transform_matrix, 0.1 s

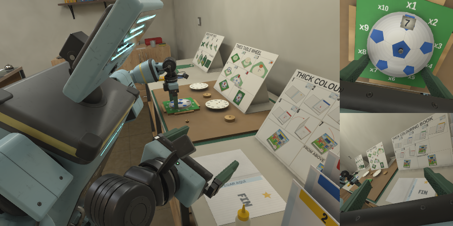R 433 -140 261, 52 84 -14, 78 -54 -33, 110. L 251 618 41, 2 -1 -100, 34 -94 2, 110. Base. Camera 442 -524 520, -17 89 -42, 99 15 -9
right matrix: 0.349 0.776 0.525 0.433 -0.063 -0.540 0.840 -0.140 0.935 -0.326 -0.140 0.261; gripper: 0.110
left matrix: 0.941 0.337 0.019 0.251 0.337 -0.942 -0.011 0.618 0.014 0.016 -1.000 0.041; gripper: 0.110
base: 0.000 0.000 0.000

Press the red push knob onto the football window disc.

left matrix: 0.940 0.340 0.032 0.245 0.341 -0.940 -0.002 0.616 0.030 0.013 -0.999 0.051
